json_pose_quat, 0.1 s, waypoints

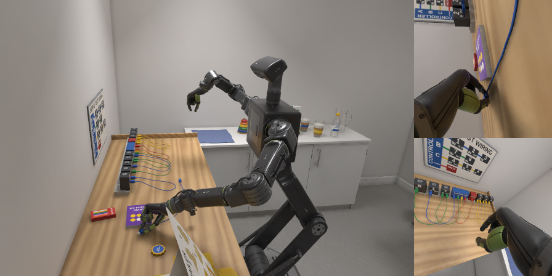R 372 -376 330, 4 4 -100, 86 -51 2, 7, tips 15 31 125, 15 63 125, 7 44 74, -10 40 66, -21 39 59. L 607 317 21, 61 45 -65, -64 76 -7, 2, tips 14 -34 124, 16 -58 126, 7 -44 64, -9 -41 57, -21 -40 52. Base. Camera 480 1313 781, -11 -93 -35, -99 10 3
{"right": {"position": [0.372, -0.376, 0.330], "rotation": [0.005, -0.869, -0.495, -0.028], "gripper": 0.007, "thumb": [0.015, 0.031, 0.125], "index": [0.015, 0.063, 0.125], "middle": [0.007, 0.044, 0.074], "ring": [-0.010, 0.040, 0.066], "little": [-0.021, 0.039, 0.059]}, "left": {"position": [0.607, 0.317, 0.021], "rotation": [0.403, -0.324, 0.848, 0.113], "gripper": 0.002, "thumb": [0.014, -0.034, 0.124], "index": [0.016, -0.058, 0.126], "middle": [0.007, -0.044, 0.064], "ring": [-0.009, -0.041, 0.057], "little": [-0.021, -0.040, 0.052]}, "base": [0.000, 0.000, 0.000]}

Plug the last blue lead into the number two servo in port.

{"right": {"rotation": [0.004, -0.870, -0.492, -0.028], "gripper": 0.006, "middle": [0.006, 0.043, 0.073]}, "left": {"position": [0.603, 0.312, 0.081], "rotation": [0.404, -0.321, 0.849, 0.111], "gripper": 0.000, "thumb": [0.017, -0.048, 0.120], "index": [0.018, -0.045, 0.121], "middle": [0.007, -0.045, 0.063], "ring": [-0.010, -0.041, 0.057]}}
